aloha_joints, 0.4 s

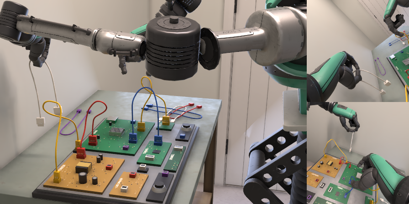R joints 140 15 -121 117 73 -46 122, 438 101 224, 0 37 -93, 100 0 0, 32, tips 15 14 124, 15 79 125, 6 44 74, -10 40 66, -22 39 60. L joints 92 42 -76 52 142 -71 -83, 648 198 255, 22 -43 -87, -11 88 -46, 0, tips 17 -40 107, 19 -52 109, 7 -45 63, -10 -43 56, -22 -42 51. Torso joints 247. Base. Camera 111 1153 514, 25 -91 -32, -97 -26 0
[1.603, 0.741, -1.330, 0.909, 2.476, -1.234, -1.447, 0.00, 0.017, -0.040, 0.107, 0.019, -0.052, 0.109, 0.007, -0.045, 0.063, -0.010, -0.043, 0.056, -0.022, -0.042, 0.051, 2.439, 0.256, -2.105, 2.049, 1.270, -0.796, 2.130, 0.33, 0.015, 0.014, 0.124, 0.015, 0.079, 0.125, 0.006, 0.044, 0.074, -0.010, 0.040, 0.066, -0.022, 0.039, 0.060, 0.247, 0.000, 0.000, 0.000]

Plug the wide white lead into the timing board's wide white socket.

[1.694, 0.853, -1.284, 1.094, 2.455, -1.291, -1.297, 0.00, 0.018, -0.048, 0.102, 0.021, -0.044, 0.104, 0.007, -0.045, 0.063, -0.011, -0.042, 0.056, -0.021, -0.042, 0.051, 2.406, 0.211, -2.087, 2.056, 1.218, -0.819, 2.197, 0.33, 0.015, 0.015, 0.124, 0.015, 0.079, 0.125, 0.007, 0.044, 0.074, -0.010, 0.040, 0.067, -0.021, 0.039, 0.060, 0.247, 0.000, 0.000, 0.000]
